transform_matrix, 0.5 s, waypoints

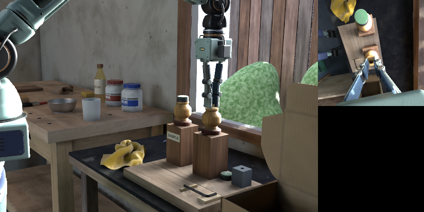R 629 2 1059, 0 0 -100, 96 29 0, 19. Base. Camera 37 -978 1260, 39 90 -19, 92 -39 1
matrix: -0.287 0.958 -0.003 0.629 0.958 0.287 0.001 0.002 0.002 -0.003 -1.000 1.059; gripper: 0.019
base: 0.000 0.000 0.000

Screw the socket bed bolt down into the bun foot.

matrix: -0.996 0.092 -0.005 0.629 0.092 0.996 0.003 0.001 0.006 0.003 -1.000 1.059
